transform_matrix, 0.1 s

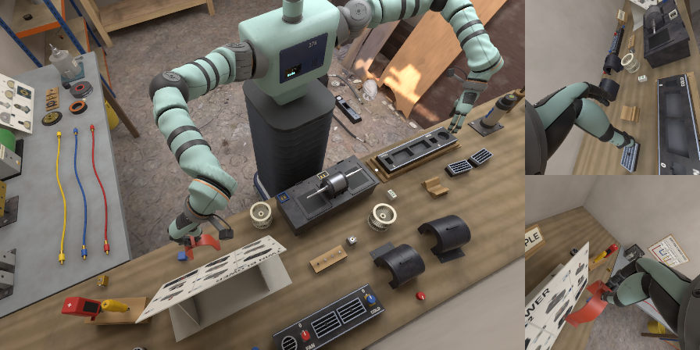R 488 -571 391, 0 1 -100, -22 -98 -1, 5, tips 12 30 105, 17 47 106, 4 48 106. L 472 377 242, 0 1 -100, -64 77 0, 70, tips 12 2 105, 18 -81 105, 3 -81 105. Base. Camera 776 -481 992, -51 19 -84, 47 88 -8
right matrix: 0.976 -0.216 0.002 0.488 -0.216 -0.976 0.006 -0.571 0.000 -0.006 -1.000 0.391; gripper: 0.005; thumb: 0.012 0.030 0.105; index: 0.017 0.047 0.106; middle: 0.004 0.048 0.106
left matrix: -0.766 -0.643 0.002 0.472 -0.643 0.766 0.005 0.377 -0.005 0.003 -1.000 0.242; gripper: 0.070; thumb: 0.012 0.002 0.105; index: 0.018 -0.081 0.105; middle: 0.003 -0.081 0.105
base: 0.000 0.000 0.000

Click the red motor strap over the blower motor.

right matrix: 0.976 -0.216 0.000 0.488 -0.216 -0.976 0.003 -0.570 0.000 -0.003 -1.000 0.392; gripper: 0.000; thumb: 0.014 0.048 0.098; index: 0.017 0.034 0.101; middle: 0.004 0.042 0.103
left matrix: -0.766 -0.643 0.002 0.472 -0.643 0.766 0.004 0.379 -0.004 0.001 -1.000 0.242
base: -0.005 -0.006 -0.055
